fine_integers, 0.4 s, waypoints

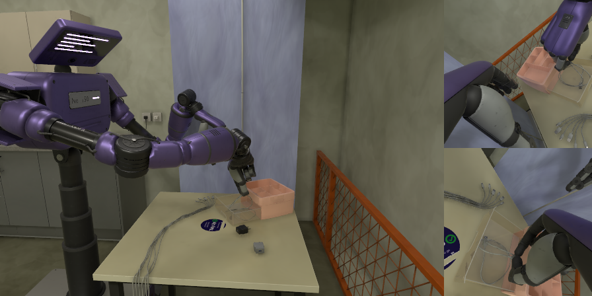R 883 47 871, 27 1 -96, -24 97 -6, 0, tips 29 71 196, 31 99 199, 12 79 110, -18 75 98, -39 73 89. L 705 294 1036, 0 0 -100, -100 0 0, 168, tips 26 18 216, 37 -182 218, 7 -183 219, -22 -184 213, -49 -181 180. Camera 920 -1317 1430, -10 97 -23, 99 10 -2
88303,4672,87074,-3608,28474,-406,0,2879,7109,19614,3141,9945,19913,1150,7930,10985,-1804,7539,9767,-3897,7310,8872,70502,29359,103582,22226,-22202,-35,16800,2624,1848,21620,3685,-18238,21830,696,-18296,21924,-2192,-18399,21274,-4912,-18076,18001

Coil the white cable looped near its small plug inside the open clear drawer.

87868,4915,85086,-6628,27282,-2915,8,3068,8155,19156,3327,8803,19350,1152,7927,10996,-1847,7589,9721,-3807,7302,8867,70524,29365,103570,22215,-22204,-21,16800,2624,1847,21620,3685,-18238,21830,696,-18296,21925,-2192,-18399,21274,-4912,-18076,18001
